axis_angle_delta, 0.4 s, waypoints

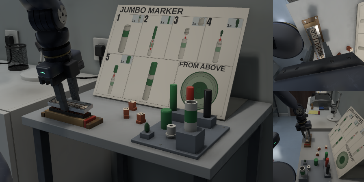R 389 225 51, 20 8 -98, 90 38 21, 33. Base. Camera 58 -608 345, 51 81 -29, 84 -54 -2

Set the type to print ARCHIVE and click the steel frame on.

position: 0.2 0.1 -0.5; rotation: -0.31 0.95 0.01 7.6; gripper: 2.1
